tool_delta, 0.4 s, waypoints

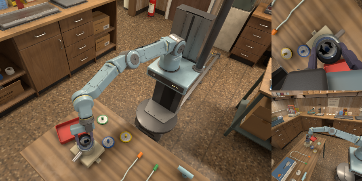R -144 780 407, 19 86 -47, -93 -1 -38, 53. Base. Camera 1706, 7 72 69, 100 -9 0

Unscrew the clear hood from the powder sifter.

R497500500503500493491 B500500500
